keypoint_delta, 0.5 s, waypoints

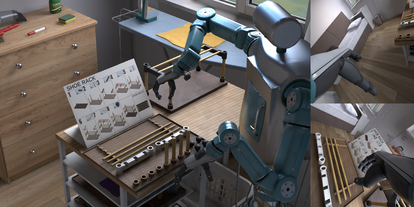R 45 1137 1925, 0 100 0, -98 0 18, 31, tips 15 24 124, 24 70 125, 7 70 126. L 137 1128 1335, 0 100 0, 98 0 17, 96, tips 15 12 123, 21 -106 124, 4 -106 125. Base. Camera 1362, 0 52 85, 100 0 0

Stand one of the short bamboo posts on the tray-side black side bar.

R508530308499500514498500486t500500500i500500500m500500500 L500500500501500500501500500 B500500500
